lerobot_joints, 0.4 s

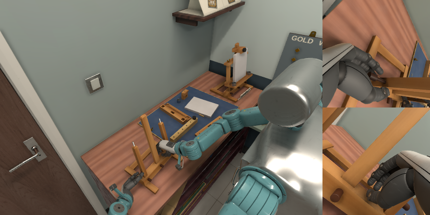R joints 61 -5 -87 82 -6 -80 84, 523 125 868, 39 5 -92, 91 11 39, 7, tips 15 37 122, 24 58 125, 6 58 125. L joints 16 48 -10 83 108 -58 57, 501 295 888, 12 -99 -2, -64 -9 76, 28, tips 15 -25 125, 24 -68 126, 6 -68 125. Torso joints 297. Base. Camera 59 535 1696, 56 -53 -64, -71 -70 -6
{"right_j1.pos": 61.4, "right_j2.pos": -4.7, "right_j3.pos": -86.6, "right_j4.pos": 81.8, "right_j5.pos": -6.0, "right_j6.pos": -79.9, "right_j7.pos": 83.6, "right_grip.pos": 7, "right_thumb_x.pos": 15.3, "right_thumb_y.pos": 36.8, "right_thumb_z.pos": 121.9, "right_index_x.pos": 23.9, "right_index_y.pos": 58.4, "right_index_z.pos": 125.0, "right_middle_x.pos": 6.1, "right_middle_y.pos": 58.4, "right_middle_z.pos": 125.3, "left_j1.pos": 15.6, "left_j2.pos": 48.4, "left_j3.pos": -9.6, "left_j4.pos": 83.4, "left_j5.pos": 107.7, "left_j6.pos": -58.3, "left_j7.pos": 56.9, "left_grip.pos": 29, "left_thumb_x.pos": 15.1, "left_thumb_y.pos": -25.5, "left_thumb_z.pos": 124.5, "left_index_x.pos": 23.6, "left_index_y.pos": -68.4, "left_index_z.pos": 125.7, "left_middle_x.pos": 6.2, "left_middle_y.pos": -68.5, "left_middle_z.pos": 125.1, "t1.pos": 296.9, "forward.pos": 0.0, "left.pos": 0.0, "turn_left.pos": 0.0}

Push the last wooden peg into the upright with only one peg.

{"right_j1.pos": 60.6, "right_j2.pos": -4.9, "right_j3.pos": -87.4, "right_j4.pos": 80.8, "right_j5.pos": -5.8, "right_j6.pos": -79.3, "right_j7.pos": 84.0, "right_grip.pos": 42, "right_thumb_x.pos": 18.1, "right_thumb_y.pos": 3.6, "right_thumb_z.pos": 125.6, "right_index_x.pos": 23.9, "right_index_y.pos": 58.5, "right_index_z.pos": 125.0, "right_middle_x.pos": 6.1, "right_middle_y.pos": 58.5, "right_middle_z.pos": 125.3, "left_j1.pos": 15.8, "left_j2.pos": 49.3, "left_j3.pos": -7.8, "left_j4.pos": 79.5, "left_j5.pos": 110.0, "left_j6.pos": -61.7, "left_j7.pos": 53.7, "left_grip.pos": 30, "left_thumb_x.pos": 15.1, "left_thumb_y.pos": -25.6, "left_thumb_z.pos": 124.5, "left_index_x.pos": 23.6, "left_index_y.pos": -68.8, "left_index_z.pos": 125.6, "left_middle_x.pos": 6.0, "left_middle_y.pos": -69.0, "left_middle_z.pos": 125.9, "t1.pos": 296.2, "forward.pos": 0.0, "left.pos": 0.0, "turn_left.pos": 0.0}
